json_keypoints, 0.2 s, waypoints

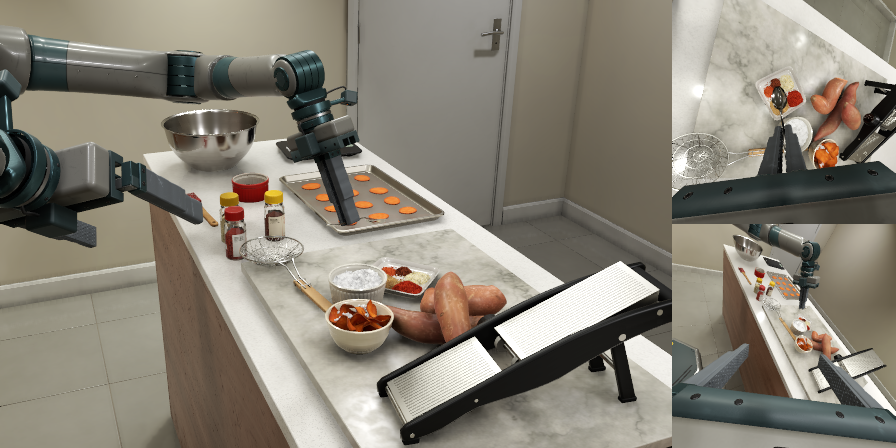R 677 -55 1234, 2 81 -58, 94 18 30, 128. L 729 438 1065, 40 -10 -91, 84 -34 41, 6. Camera 1184 -676 1558, -36 85 -39, 92 40 0
{"right": {"points": [674.4, -153.0, 1303.6, 607.9, -68.7, 1212.1, 746.7, -41.7, 1256.1]}, "left": {"points": [680.8, 450.1, 1174.1, 740.3, 433.5, 1070.4, 718.2, 442.5, 1059.6]}}

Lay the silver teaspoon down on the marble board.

{"right": {"points": [674.2, -152.9, 1303.6, 607.8, -68.6, 1212.1, 746.5, -41.5, 1256.2]}, "left": {"points": [673.3, 483.4, 1165.1, 721.6, 478.5, 1054.8, 705.0, 488.2, 1049.0]}}
